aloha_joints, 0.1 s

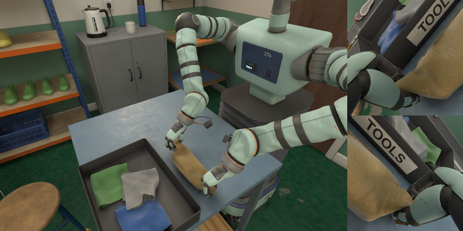R joints 121 16 -126 87 81 -52 129, 554 38 28, 1 -1 -100, 100 1 1, 0, tips 13 29 105, 18 42 105, 3 40 106. L joints 104 68 -119 109 53 -43 103, 556 244 28, 0 0 -100, -100 7 0, 0, tips 13 -29 105, 18 -42 105, 2 -40 107. Torso joints 199. Base. Camera 822 475 576, -41 -68 -60, -85 52 -1
[1.815, 1.185, -2.081, 1.897, 0.925, -0.754, 1.793, 0.00, 0.013, -0.029, 0.105, 0.018, -0.042, 0.105, 0.002, -0.040, 0.107, 2.112, 0.278, -2.192, 1.522, 1.405, -0.907, 2.247, 0.00, 0.013, 0.029, 0.105, 0.018, 0.042, 0.105, 0.003, 0.040, 0.106, 0.199, 0.000, 0.000, 0.000]

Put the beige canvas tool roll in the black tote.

[1.846, 1.202, -2.087, 1.915, 0.962, -0.759, 1.769, 0.00, 0.017, -0.065, 0.086, 0.014, -0.019, 0.092, 0.005, -0.027, 0.098, 2.136, 0.294, -2.182, 1.541, 1.430, -0.914, 2.231, 0.00, 0.017, 0.065, 0.085, 0.015, 0.019, 0.092, 0.004, 0.028, 0.098, 0.199, 0.000, 0.000, 0.000]
